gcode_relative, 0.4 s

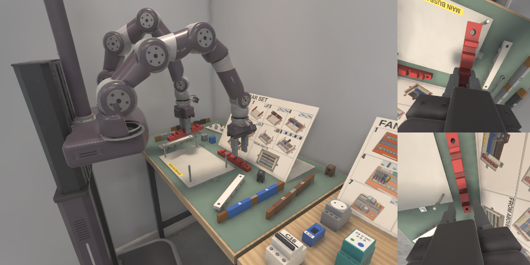R 502 -158 936, 1 0 -100, 99 17 1, 42. L 343 66 981, 1 0 -100, -30 95 0, 23. Base. Camera 60 -855 1361, 33 87 -38, 93 -37 -6

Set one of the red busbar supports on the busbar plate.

T2 G91 G1 X-2.4 Y-11.4 Z-8.0 A0.0 B-0.1 C-6.7 S0.5
